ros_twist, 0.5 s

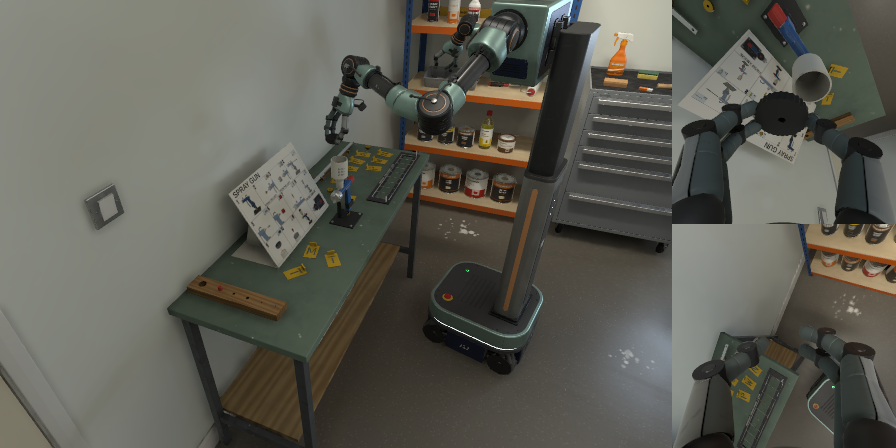R 514 -389 370, 48 -17 -86, -74 -60 -29, 33, tips 0 -26 145, 12 25 147, -12 24 147. L 477 526 363, 20 27 -94, -86 52 -4, 48, tips 0 32 145, 12 -35 146, -12 -33 146. Base. Camera -381 1655 979, 50 -65 -57, -81 -59 -3

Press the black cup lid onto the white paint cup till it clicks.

right_twist: {linear: {x: 0.000, y: 0.001, z: 0.000}, angular: {x: 0.00, y: 0.00, z: 0.00}}
right_gripper: {position: 0.034}
right_thumb: {thumb_x: 0.000, thumb_y: 0.000, thumb_z: 0.000}
right_index: {index_x: 0.000, index_y: 0.000, index_z: 0.000}
right_middle: {middle_x: 0.000, middle_y: 0.000, middle_z: 0.000}
left_twist: {linear: {x: -0.043, y: 0.071, z: -0.022}, angular: {x: -0.01, y: 0.07, z: 0.39}}
left_gripper: {position: 0.034}
left_thumb: {thumb_x: 0.000, thumb_y: 0.000, thumb_z: 0.000}
left_index: {index_x: 0.000, index_y: 0.000, index_z: 0.000}
left_middle: {middle_x: 0.000, middle_y: 0.000, middle_z: 0.000}
cmd_vel: {linear: {x: 0.000, y: 0.000}, angular: {z: 0.000}}
